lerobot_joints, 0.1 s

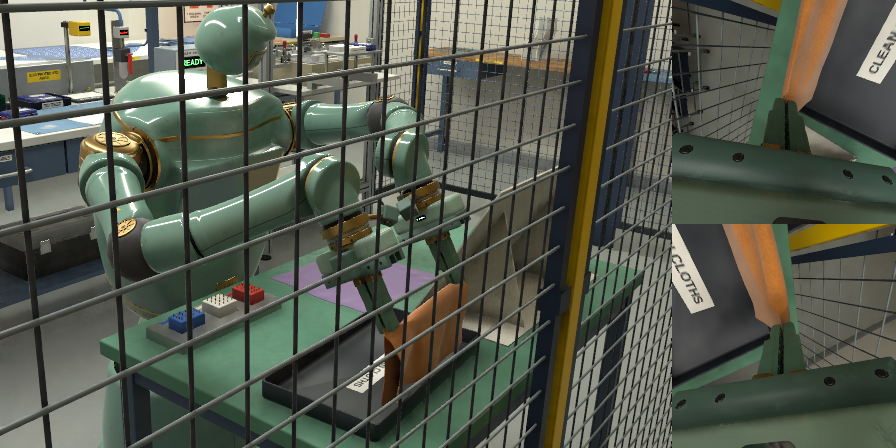R joints 93 34 -54 80 91 -108 -26, 719 -244 143, 50 5 -86, 86 8 50, 3. L joints 120 -5 -100 54 107 -91 4, 703 -32 143, 49 5 -87, -86 -8 -50, 2. Torso joints 178. Base. Camera 1254 -1070 615, -57 75 -32, 79 61 3
{"right_j1.pos": 93.2, "right_j2.pos": 33.9, "right_j3.pos": -54.2, "right_j4.pos": 79.9, "right_j5.pos": 91.3, "right_j6.pos": -108.5, "right_j7.pos": -25.5, "right_grip.pos": 2, "left_j1.pos": 119.9, "left_j2.pos": -5.0, "left_j3.pos": -100.4, "left_j4.pos": 54.1, "left_j5.pos": 107.2, "left_j6.pos": -90.9, "left_j7.pos": 3.6, "left_grip.pos": 2, "t1.pos": 178.5, "forward.pos": 0.0, "left.pos": 0.0, "turn_left.pos": 0.0}

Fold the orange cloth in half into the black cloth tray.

{"right_j1.pos": 89.9, "right_j2.pos": 36.2, "right_j3.pos": -54.9, "right_j4.pos": 84.1, "right_j5.pos": 91.3, "right_j6.pos": -107.8, "right_j7.pos": -23.7, "right_grip.pos": 4, "left_j1.pos": 118.3, "left_j2.pos": -3.4, "left_j3.pos": -101.7, "left_j4.pos": 59.7, "left_j5.pos": 105.8, "left_j6.pos": -90.1, "left_j7.pos": 7.7, "left_grip.pos": 3, "t1.pos": 178.4, "forward.pos": 0.0, "left.pos": -0.1, "turn_left.pos": 0.0}
